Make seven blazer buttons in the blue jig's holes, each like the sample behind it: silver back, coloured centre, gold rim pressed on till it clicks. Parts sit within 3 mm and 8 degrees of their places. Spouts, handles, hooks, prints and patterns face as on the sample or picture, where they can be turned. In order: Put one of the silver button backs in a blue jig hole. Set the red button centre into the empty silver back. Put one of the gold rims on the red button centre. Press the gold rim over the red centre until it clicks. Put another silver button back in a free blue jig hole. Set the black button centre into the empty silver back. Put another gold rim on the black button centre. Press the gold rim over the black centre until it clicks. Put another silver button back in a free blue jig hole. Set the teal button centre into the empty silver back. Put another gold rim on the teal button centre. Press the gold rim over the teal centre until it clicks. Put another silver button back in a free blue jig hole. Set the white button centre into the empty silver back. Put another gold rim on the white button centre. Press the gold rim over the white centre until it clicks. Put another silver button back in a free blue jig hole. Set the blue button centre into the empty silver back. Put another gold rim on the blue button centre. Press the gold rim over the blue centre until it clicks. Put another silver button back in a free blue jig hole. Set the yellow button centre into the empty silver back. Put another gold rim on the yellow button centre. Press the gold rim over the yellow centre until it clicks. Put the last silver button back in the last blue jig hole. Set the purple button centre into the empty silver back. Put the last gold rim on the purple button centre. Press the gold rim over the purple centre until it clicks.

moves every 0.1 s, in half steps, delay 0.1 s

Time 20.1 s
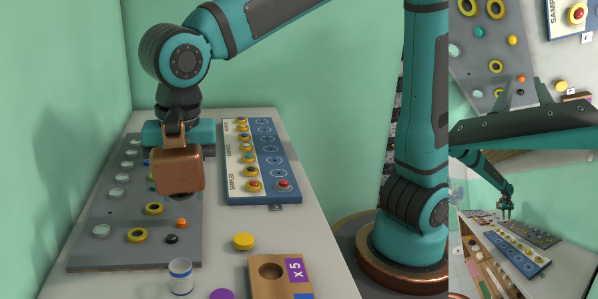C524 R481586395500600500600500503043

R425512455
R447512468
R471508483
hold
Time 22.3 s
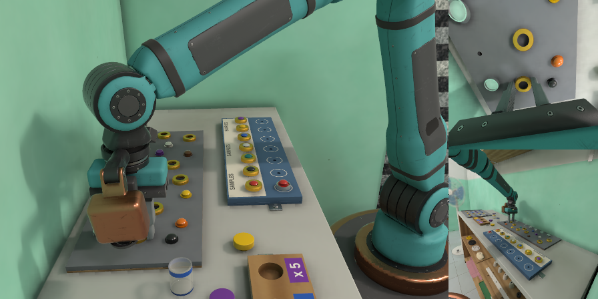C524 R464597386500600500600500503032

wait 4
R502496502
hold
hold
R502474502
R504452504
R520438513
R543440525
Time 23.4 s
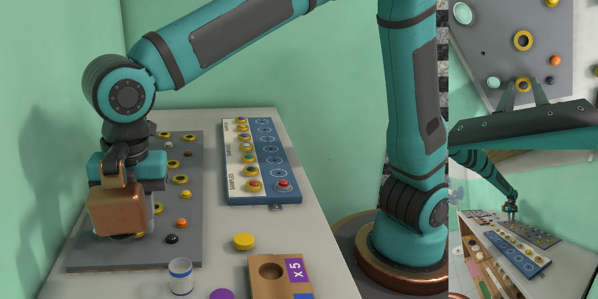C524 R464593386500600500600500503032

R573454543
R598468555
R614482566
R622490568
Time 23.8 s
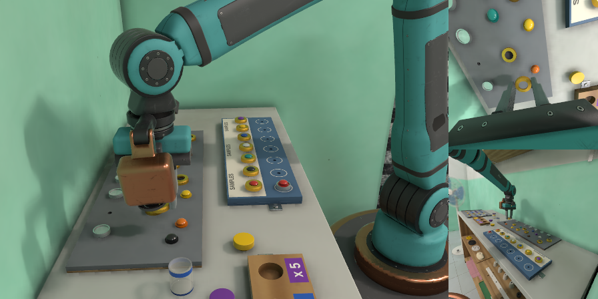C524 R476587393500600500600500504032

R624496570
R624498570
R624498570
R624498570
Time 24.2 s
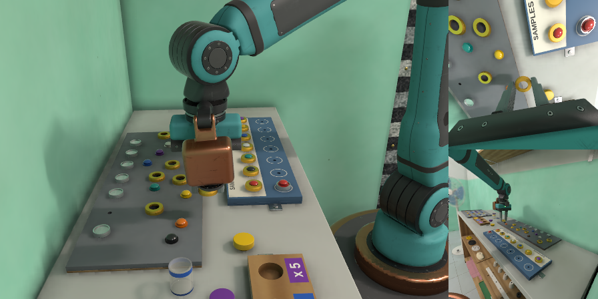C524 R495586404500600500600500504032

R624498570
R622500570
R614502566
R602504558
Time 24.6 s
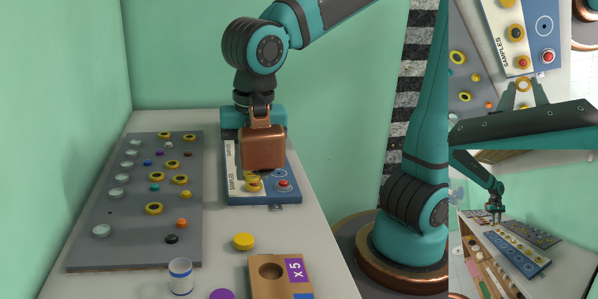C524 R515586415500600500600500504032

R580506545
R559506532
R533504519
hold
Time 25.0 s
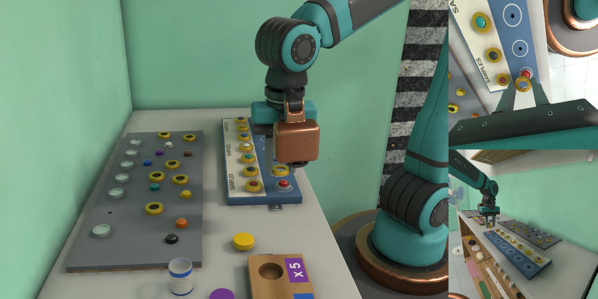C524 R527588422500600500600500504032

hold
R504498502
hold
hold
R502514500
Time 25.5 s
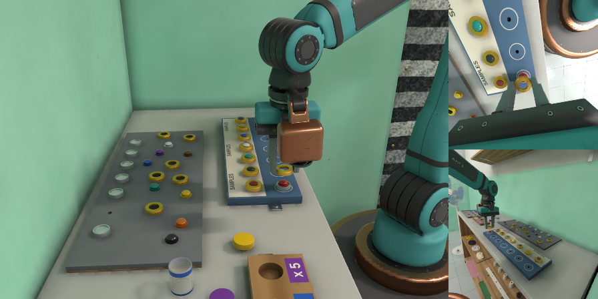C524 R528588423500600500600500503032

R502530500
R502538500
R502534502
R502526502
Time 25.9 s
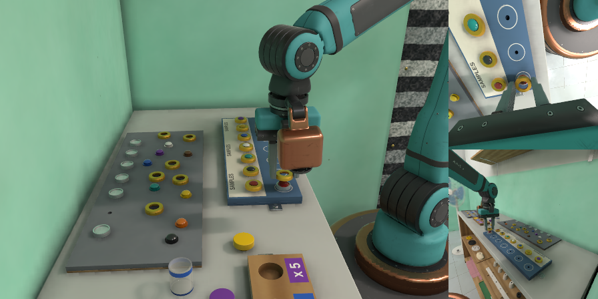C524 R528592423500600500600500503032

R502518502
R502510500
hold
hold
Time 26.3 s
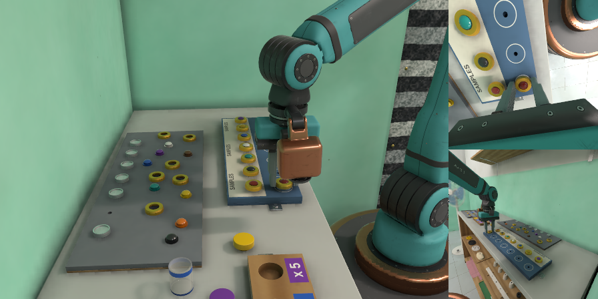C524 R528595423500600500600500503032

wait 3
R502500500
hold
hold
R502500500500500500510
R502500500500500500509
hold
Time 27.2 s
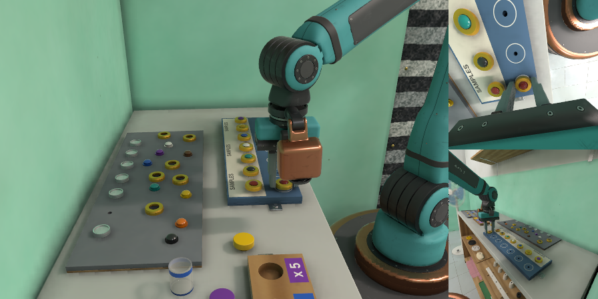C524 R528596423500600500600500503042

hold
R502490500
R502478500
R502474500
R502480500
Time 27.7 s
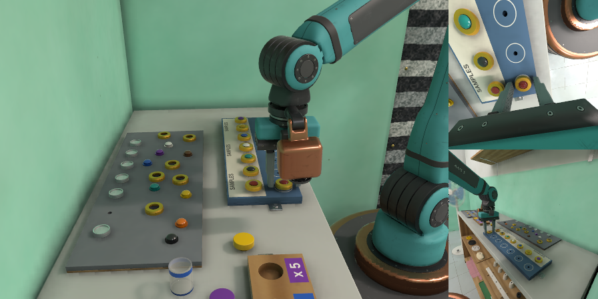C524 R528595423500600500600500503041

hold
hold
R500496502
R500496502500500500481
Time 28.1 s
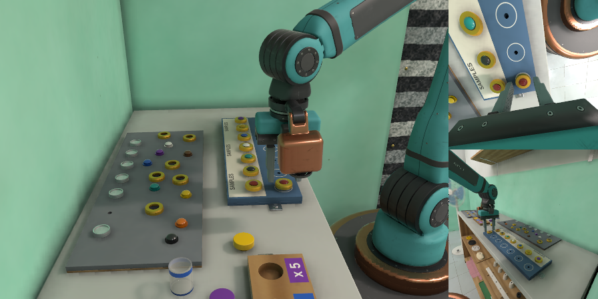C524 R528593423500600500600500503041

hold
R502498500
hold
R502504500
R502512500
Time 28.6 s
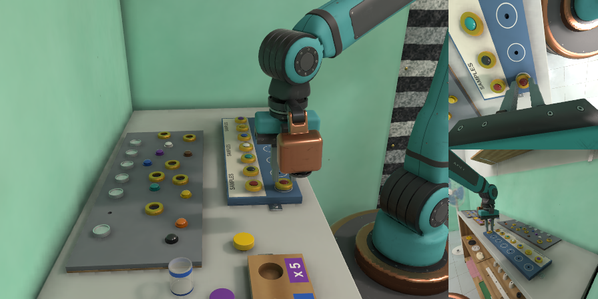C524 R528592423500600500600500503022

R502524500
R502534500
R502534502
hold
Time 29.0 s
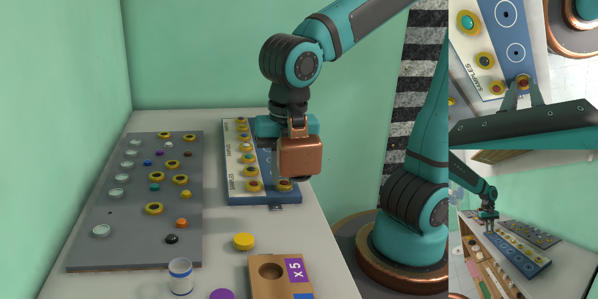C524 R528594423500600500600500503022

R502534500
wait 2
R502498500
R498468500
R482452491
R461444483
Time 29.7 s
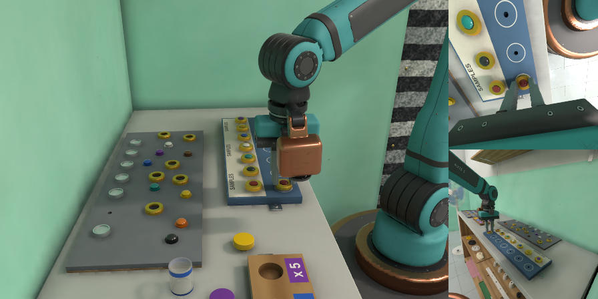C524 R528594423500600500600500503022

R427456467
R399474457500500500515
R382486450
R374492446
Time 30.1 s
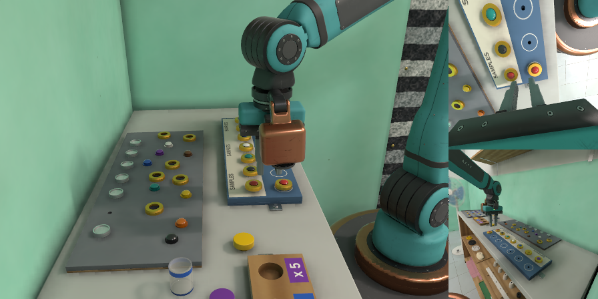C524 R518587418500600500600500503033

R372496446
R372498446
R372498446
R372498446
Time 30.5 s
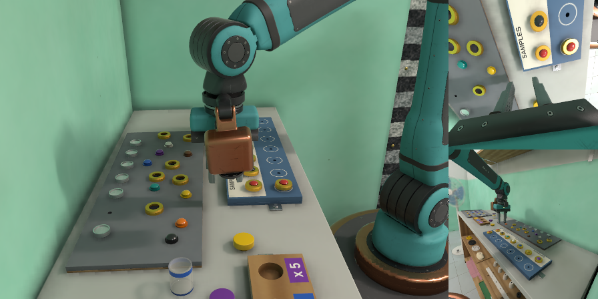C524 R498586410501600500600499503037

R372498446
R372498446
R372500446
R374502446
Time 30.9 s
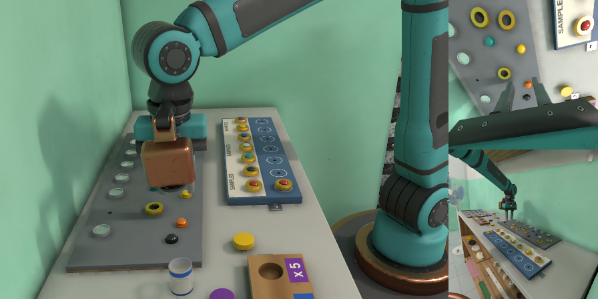C524 R477586401501600500600499503037

R382506450
R395510456
R419512467
R443512476
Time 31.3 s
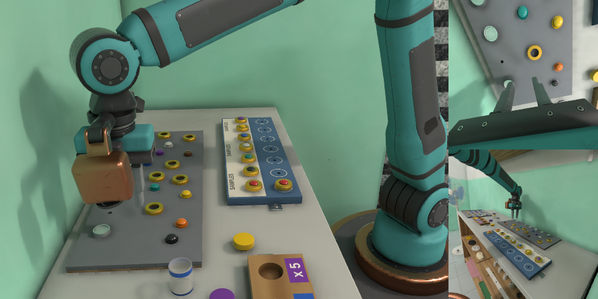C524 R457587392501600500600499503037

R468508487
hold
R496500500
hold
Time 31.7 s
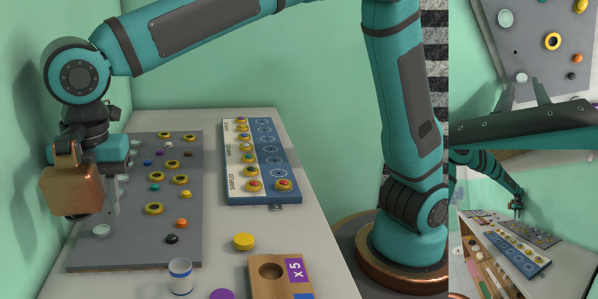C524 R450589389500600500600499503037

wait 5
R504496502
hold
hold
hold
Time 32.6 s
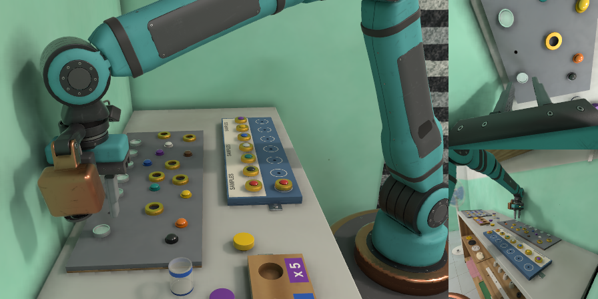C524 R450589389500600500600500503037

R500514502
R498532502
R498540502
R500536502
R502526502
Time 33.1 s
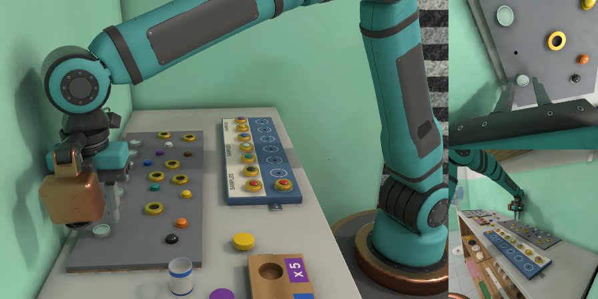C524 R449593389500600500600500503037

R502518502
hold
hold
hold
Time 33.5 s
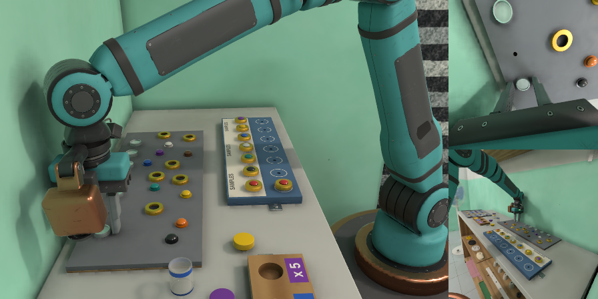C524 R449597389500600500600500503037

R502498502500500500463
hold
hold
hold
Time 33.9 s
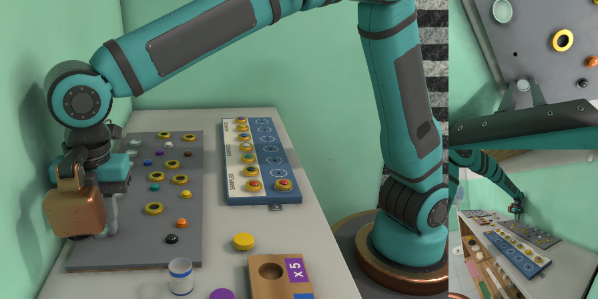C524 R449597389500600500600500503027

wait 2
R502474500
R506450502
R524432513
R545430528
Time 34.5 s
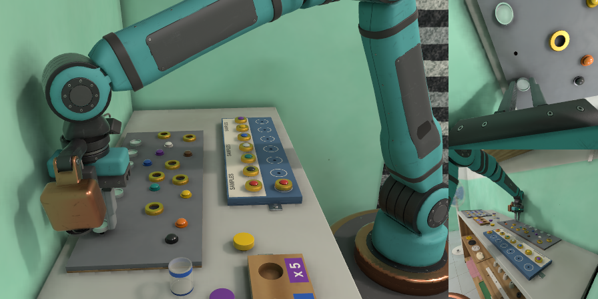C524 R449593389500600500600500503026

R576442549
R604460566
R623476576
R629488580
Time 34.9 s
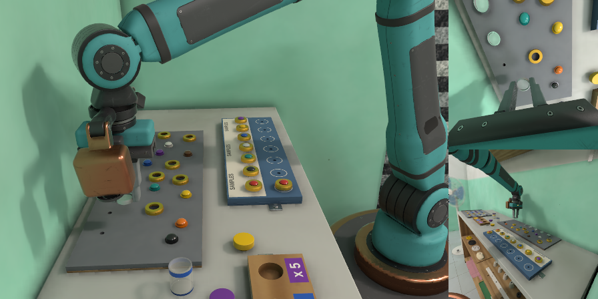C524 R461585397500600500600500503026

R631494581500500500500
R631498581
R633496581
R633496583
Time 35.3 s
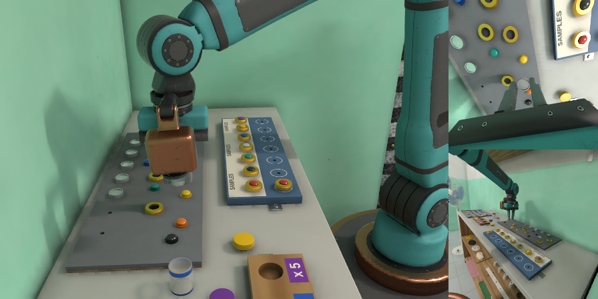C524 R482584410500600500600500504026

R631498583
R631498583
R631500581
R631504579
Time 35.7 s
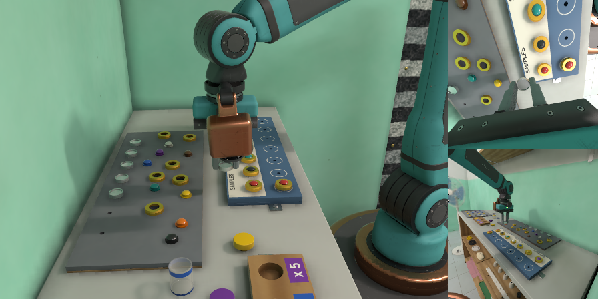C524 R503584423500600500600500504026

R621510574
R610514566
R584518553
R561520536
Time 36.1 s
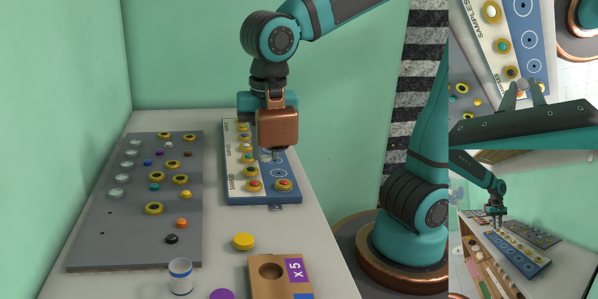C524 R522586434500600500600500504026

R535514521
hold
hold
hold
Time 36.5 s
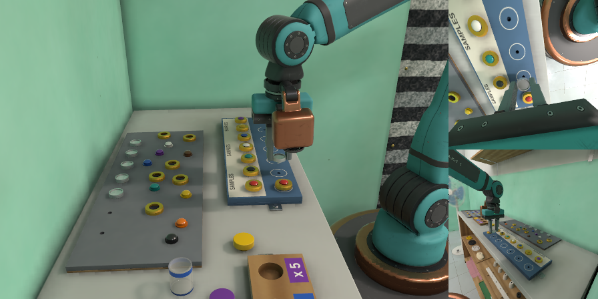C524 R528589438500600500600500504026

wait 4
R502500500
hold
hold
hold
R502514500
R502528502
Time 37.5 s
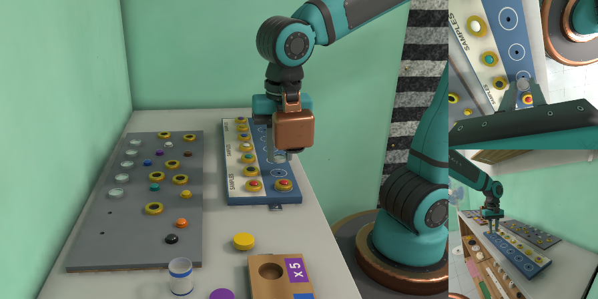C524 R528589438500600500600500503026

R502536502
R502532500
R502524500
R502516500
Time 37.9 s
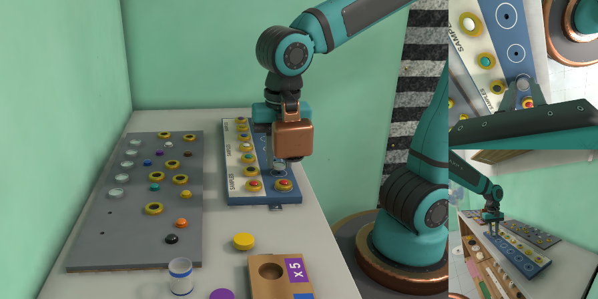C524 R528594438500600500600500503026

hold
hold
R500500500
hold
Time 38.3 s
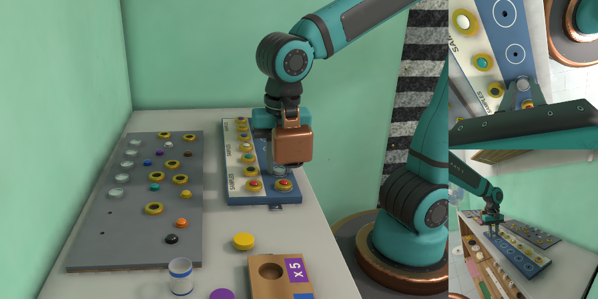C524 R528596438500600500600500503026

hold
R502498500500500500511
hold
hold
hold
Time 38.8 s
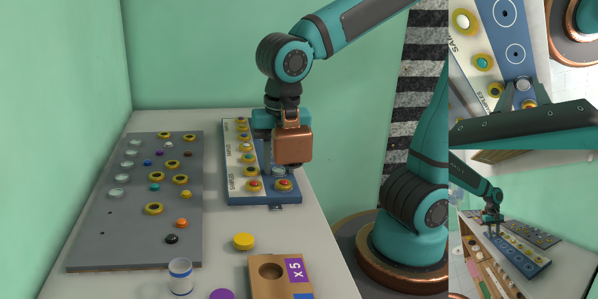C524 R528596438500600500600500503037

R502488500
R502472500
R494456492
R481446477
R460450453
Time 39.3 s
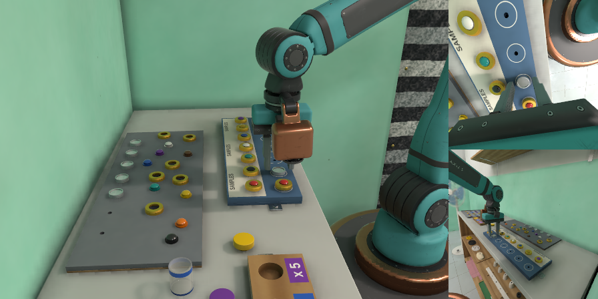C524 R528593438500600500600500504037

R436462428
R421476409500500500489
R411488401
R409494397
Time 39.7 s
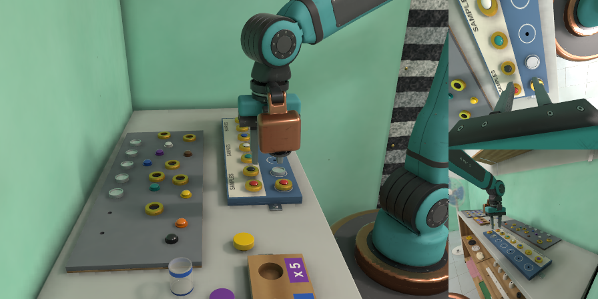C524 R519586428500600500600500503034

R409498397
R409498397
R409498397
R409498397
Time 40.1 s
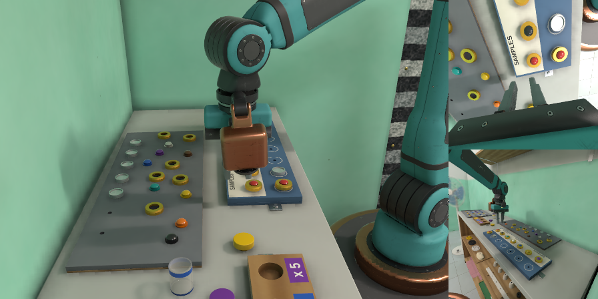C524 R504586412500600501600500503026

R409500397
R413504401
R419508409
R434510426
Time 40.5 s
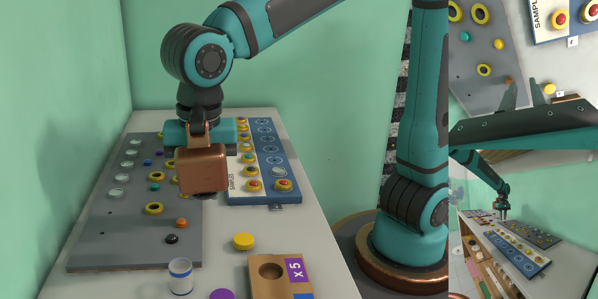C524 R489586395500600501600500503026

R452510444
R469508465
hold
hold
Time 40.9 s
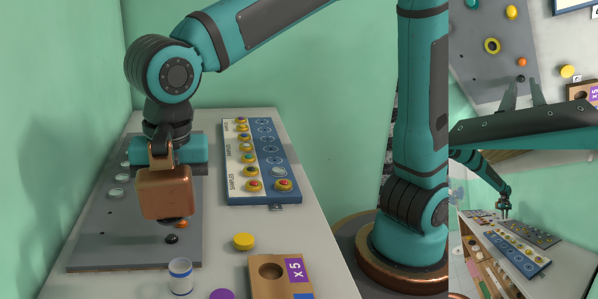C524 R480588385500600500600500503026

hold
hold
R500516500
R498532502
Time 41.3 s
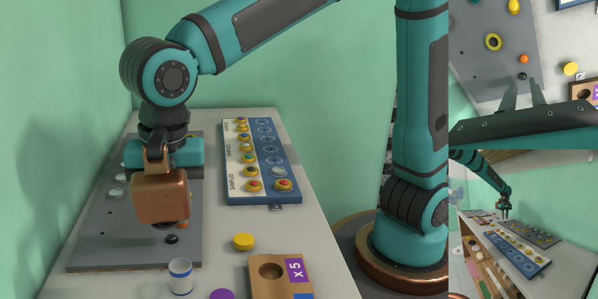C524 R479589384500600500600500503026

R498542502
R498536502
R500528502
R502518502
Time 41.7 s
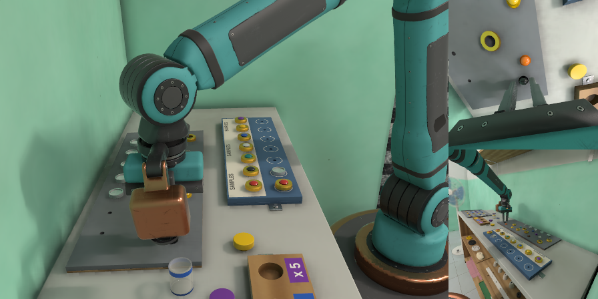C524 R478595384500600500600500503026

hold
hold
R502498500
R502498500500500500495
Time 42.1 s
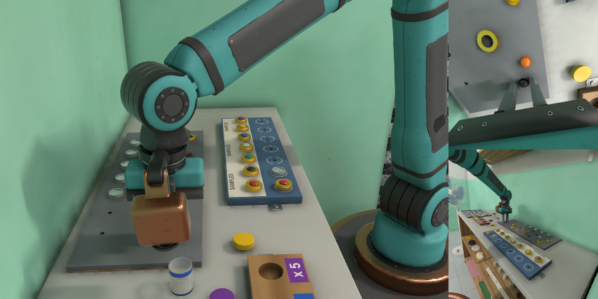C524 R478597384500600500600500503026

hold
R502498502500500500495
hold
R502496502500500500495
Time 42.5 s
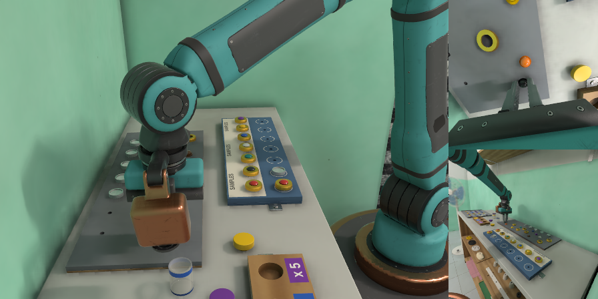C524 R478597384500600500600500503018

hold
hold
R502498500500500500495
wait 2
R502474502
R504450504
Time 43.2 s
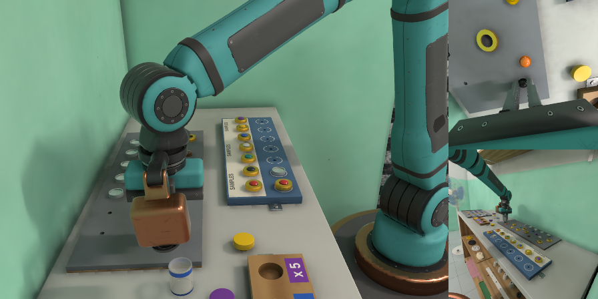C524 R478597384500600500600500503016

R515436519
R533440535
R556456562
R575468583
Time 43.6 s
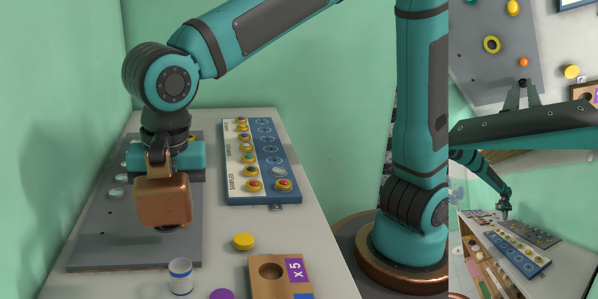C524 R480589386500600500600500503016

R589482597
R595490601
R597496603500500500500
R596498603
